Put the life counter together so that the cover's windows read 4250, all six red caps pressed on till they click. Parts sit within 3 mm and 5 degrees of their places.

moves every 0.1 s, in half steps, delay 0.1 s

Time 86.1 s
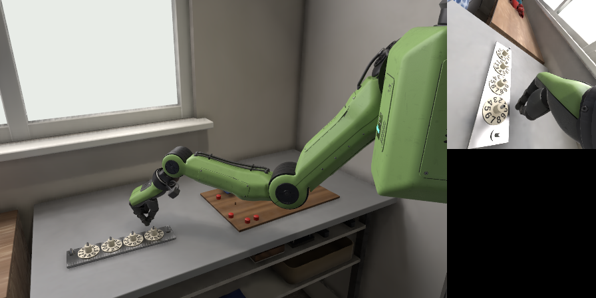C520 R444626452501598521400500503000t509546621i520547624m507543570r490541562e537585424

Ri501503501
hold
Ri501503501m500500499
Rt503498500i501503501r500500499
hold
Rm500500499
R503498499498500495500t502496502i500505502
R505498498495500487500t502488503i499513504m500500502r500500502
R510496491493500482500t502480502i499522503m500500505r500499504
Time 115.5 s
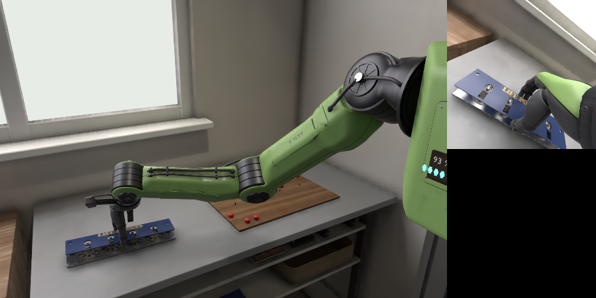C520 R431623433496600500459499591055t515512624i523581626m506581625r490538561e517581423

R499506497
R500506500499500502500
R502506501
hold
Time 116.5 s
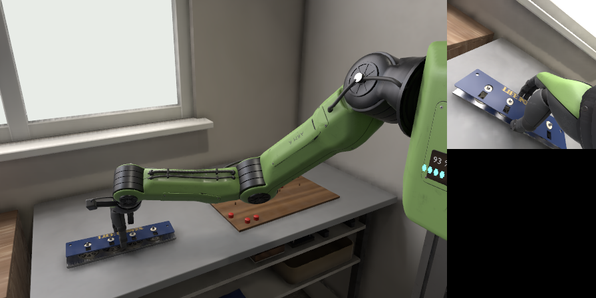C520 R431624433495600499459499591055t515512624i523581626m506581625r490538561e517581423

hold
hold
R500500500500500500500
R500502500
hold
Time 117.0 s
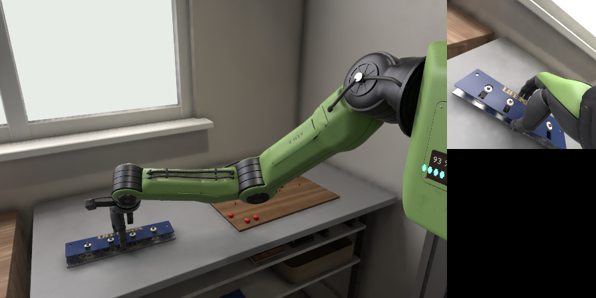C520 R431624433496600499459499591055t515512624i523581626m506581625r490538561e517581423

R501502498
hold
hold
hold
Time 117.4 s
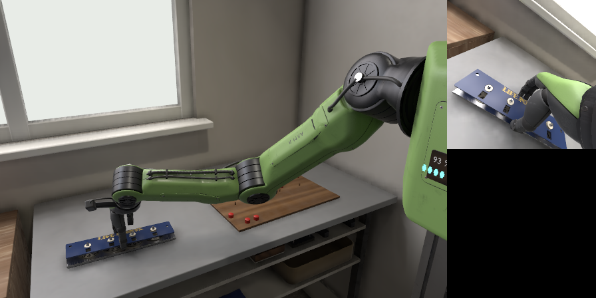C520 R431625433496600499459499591055t515512624i523581626m506581625r490538561e517581423

hold
hold
R500500500501500503500
R499502502
R501506503501500503500
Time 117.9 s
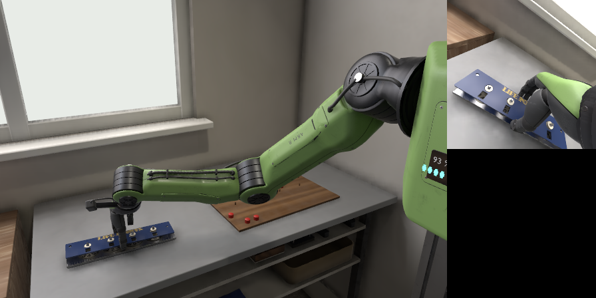C520 R430625433495600499459499591055t515512624i523581626m506581625r490538561e517581423

R502506501499500502500
R500506500
R500506500499500502500
R500506500
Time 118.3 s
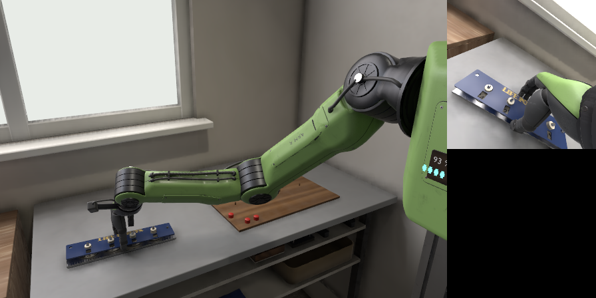C520 R431626433494600499459499591055t515511624i523581626m506581625r490538561e518582423

R500506500
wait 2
R500504500
R500506500499500497500
R500506500501498494500
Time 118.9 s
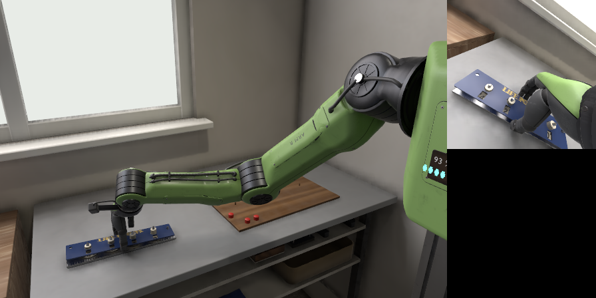C520 R430627433493600499459498591055t515511624i523581626m506581625r490538561e518582423

R500506500
R500504500499500497500
hold
Rr500499501
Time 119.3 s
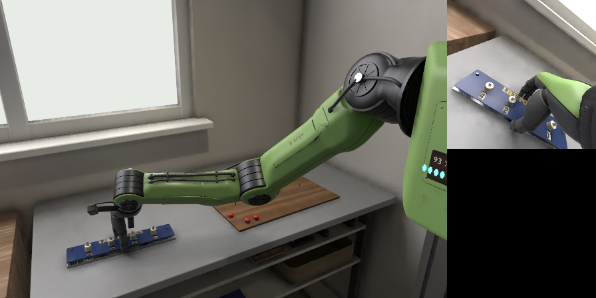C520 R431628433496600498458500591055t516511624i523581626m506581625r490538561e517582423

hold
hold
Rr500499501
Rm500497500
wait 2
Rt500506500i500497500m500498500
Rt500499500i500499500m500499500
Rt500498500i500502500m500501500
Rt500497500i500503500m500503500
Rt500497500i500505500m500505500
Rt500494500i500507500m500509500r500501501
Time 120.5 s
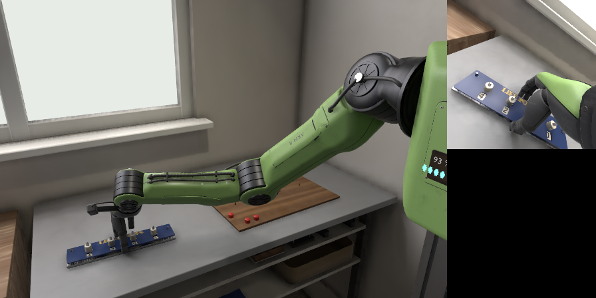C520 R431628433496600499458500591059t516508624i523582626m507581625r490536563e517582423

Rt500496500r500502502
Rr500503502
Rm500501500r500503502
hold
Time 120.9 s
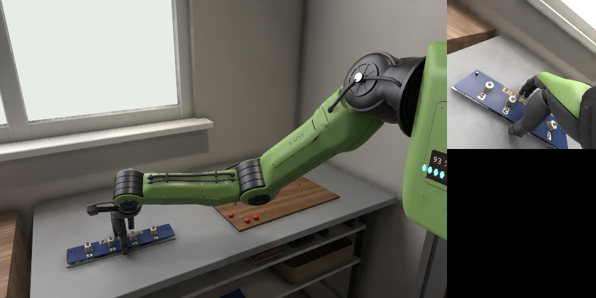C520 R431628433496600498458500591071t515504624i523589626m507590625r490538565e517582423

R500484500501502498500
R498456499502506496500
R498438499502508496500
R500442500502506494500
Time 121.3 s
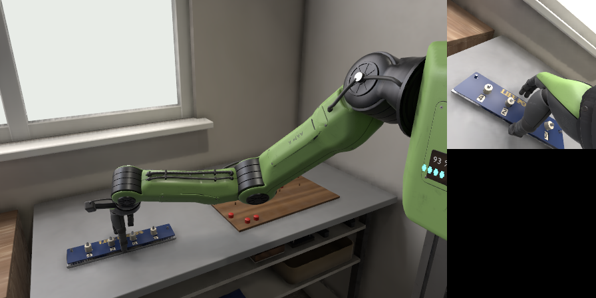C520 R430622433498600499461500592071t515503624i523589626m507590625r490540566e515580423

R500460500
R500482500
hold
hold
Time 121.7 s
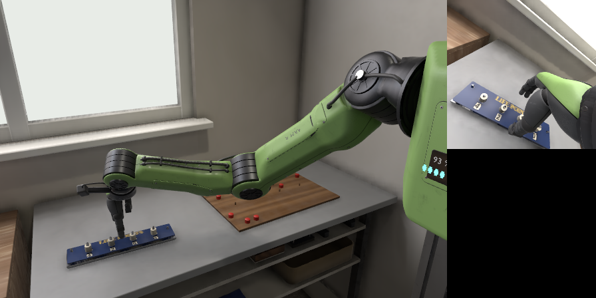C520 R431615433500600500463500593071t515503624i523589626m507590625r490540566e513578423

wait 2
R507502490500498500500t500509500i500493499m500492500
R510502482501496498500t500513500i500490499m500488500
R509502484t499512500i500489500m500488500
R503500493500498500500t499511500i500488500m500488500
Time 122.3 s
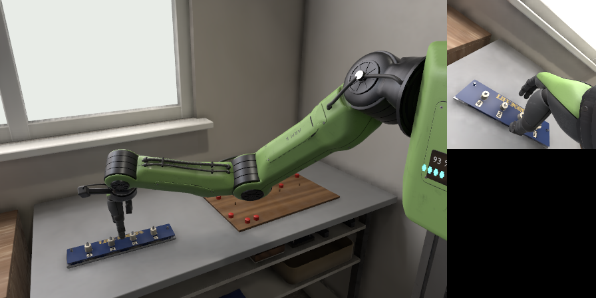C520 R432616431500600500461500592054t515512624i523581625m507581625r490540566e514579423

R501502498t500510500i500488500m500488500
Rt500509500i500495500m500495500
Rt500502500i500496500m500495500
Rt500503500i500498500
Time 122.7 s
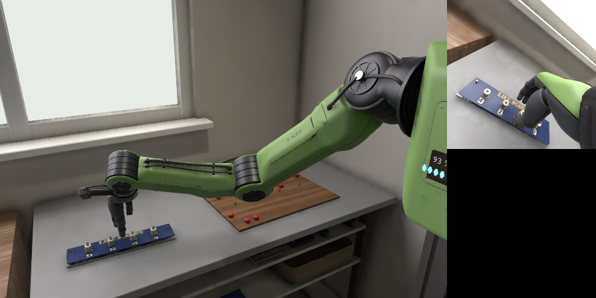C520 R432616431500600500460500592032t515523624i523570625m507570625r490540566e515579423

Ri500498500
Rt500502500i500499500 B500500499
Rt500503499i500499500m500499500 B499500492
Rt500501500m499500500 B499500482
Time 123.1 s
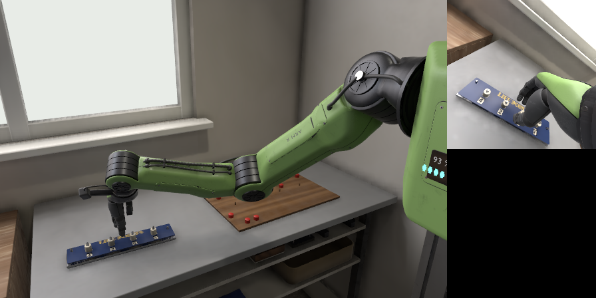C520 R432616431500600500460500592028t515525624i523568625m507568625r490540566e515579423

B498500471
R501500503m500501500 B497500461
R501500503 B496500452
B496500443
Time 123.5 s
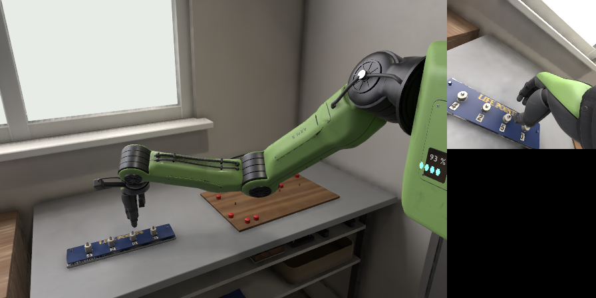C520 R439616444500600500467500595026t515526624i523567625m506568625r490540566e521579429

R502500501500502500500 B496500436
B495500430
B494500425
R500498500 B494500421
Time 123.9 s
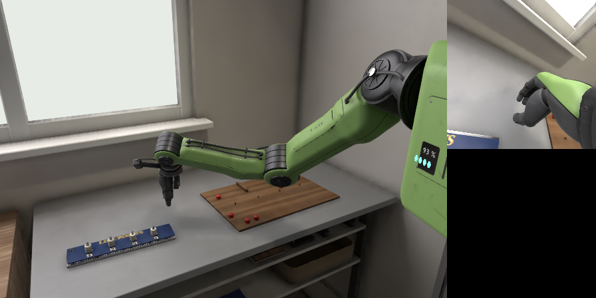C520 R464616476500600500489500599027t515526624i523567625m506568625r490540566e543579446

R502498501 B494500418
B494501417
B494501417
B494501419
